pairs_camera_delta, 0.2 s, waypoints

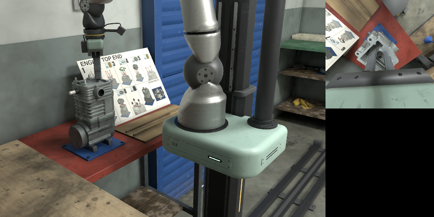R -219 -116 1083, 1 94 35, 16 34 -93, 20. Base. Camera 1273, -1 -94 -35

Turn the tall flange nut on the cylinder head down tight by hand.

rotation rx=-0.2 ry=-24.6 rz=-9.1 | base forward=+0 left=+0 turn_left=+0.0
